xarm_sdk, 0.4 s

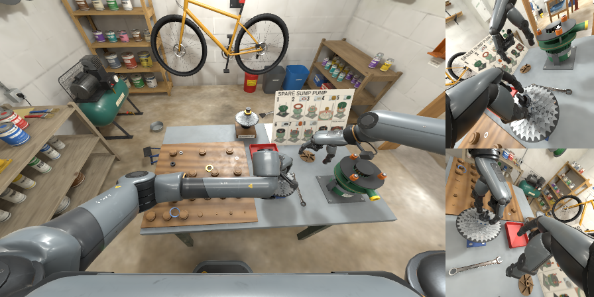R 503 -357 208, 0 -1 -100, 61 80 -1, 50, tips 16 1 124, 28 91 125, 6 44 75, -13 40 66. L 448 -231 155, -2 -16 -99, -77 64 -9, 20, tips 15 -23 123, 26 -73 125, 6 -45 64, -14 -43 57. Base. Head 0 50. Camera 126 0 706, 64 0 -77, 0 -100 0
right.set_servo_cartesian([503.5, -357.2, 207.8, -179.5, 0.2, 142.7])
right.set_gripper_position(442)
right.move_thumb(16.4, 1.2, 123.9)
right.move_index(27.6, 91.2, 125.1)
right.move_middle(5.6, 44.0, 74.7)
right.move_ring(-13.1, 40.3, 66.4)
left.set_servo_cartesian([448.3, -230.9, 154.6, -174.9, -7.4, -130.5])
left.set_gripper_position(174)
left.move_thumb(15.1, -22.7, 123.4)
left.move_index(25.9, -73.3, 124.6)
left.move_middle(5.6, -44.5, 63.9)
left.move_ring(-13.5, -42.6, 56.6)
base.move(0.0, 0.0, 0.0)
head.move(-0.1, 50.4)

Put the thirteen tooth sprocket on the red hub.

right.set_servo_cartesian([503.7, -357.4, 207.6, -179.5, 0.1, 142.7])
right.set_gripper_position(440)
right.move_thumb(16.6, 1.9, 123.9)
right.move_index(27.5, 91.4, 125.1)
right.move_middle(5.6, 44.0, 74.8)
right.move_ring(-13.2, 40.3, 66.5)
left.set_servo_cartesian([449.1, -231.6, 151.1, -180.3, -7.4, -129.8])
left.set_gripper_position(40)
left.move_thumb(17.8, -35.9, 120.7)
left.move_index(24.9, -63.2, 122.3)
left.move_middle(5.6, -44.6, 63.9)
left.move_ring(-13.4, -42.2, 56.9)
base.move(0.0, 0.1, 0.0)
head.move(-0.2, 50.4)
